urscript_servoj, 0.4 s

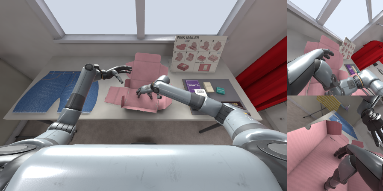R joints 35 38 -60 97 64 -47 -27, 506 -9 17, 3 1 -100, 20 98 2, 87, tips 17 -5 124, 28 96 125, 6 101 124, -17 100 121. L joints 18 28 -6 87 98 -66 19, 578 115 183, -32 -92 -21, -95 29 14, 96, tips 17 27 115, 31 -119 115, 6 -121 116, -19 -120 113. Torso joints 668. Base. Camera 114 0 669, 53 0 -85, 0 -100 0
servoj([0.6125, 0.6553, -1.0471, 1.6875, 1.1225, -0.8232, -0.4736]) # right
rq_move(23) # right
set_thumb([0.017, -0.005, 0.124]) # right
set_index([0.028, 0.096, 0.125]) # right
set_middle([0.006, 0.101, 0.124]) # right
set_ring([-0.017, 0.100, 0.121]) # right
servoj([0.3088, 0.4923, -0.1128, 1.5201, 1.7166, -1.1535, 0.3263]) # left
rq_move(0) # left
set_thumb([0.017, 0.027, 0.115]) # left
set_index([0.031, -0.119, 0.115]) # left
set_middle([0.006, -0.121, 0.116]) # left
set_ring([-0.019, -0.120, 0.113]) # left
set_torso([0.668])
set_base([0.000, 0.000, 0.0000])

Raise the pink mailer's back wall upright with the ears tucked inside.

servoj([0.6055, 0.6427, -1.0566, 1.6460, 1.1436, -0.8080, -0.5094]) # right
rq_move(62) # right
set_thumb([0.017, 0.000, 0.125]) # right
set_middle([0.006, 0.101, 0.125]) # right
set_ring([-0.018, 0.100, 0.121]) # right
servoj([0.3311, 0.4968, -0.1200, 1.4992, 1.7110, -1.1610, 0.3514]) # left
set_thumb([0.017, 0.037, 0.106]) # left
set_index([0.032, -0.130, 0.107]) # left
set_middle([0.006, -0.131, 0.107]) # left
set_ring([-0.021, -0.130, 0.104]) # left
set_torso([0.667])
set_base([0.000, 0.000, -0.0006])
